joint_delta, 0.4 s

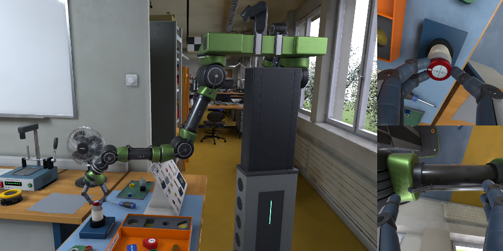R joints 6 80 133 4 108 -3, 236 -245 1625, 0 0 -100, 100 0 0, 126, tips 0 -75 146, 12 74 147, -12 74 147. L joints 97 17 78 7 -56 169, 20 777 991, 0 0 -100, 3 100 0, 30, tips 0 24 145, 12 -23 145, -12 -22 146. Torso joints 828. Base. Camera -1138 555 1558, 97 -18 -18, -18 -98 1

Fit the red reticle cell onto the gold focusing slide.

R501500500501500499500t500500500 L500498509501494500485t500486496i500512497m500512497 B500500500
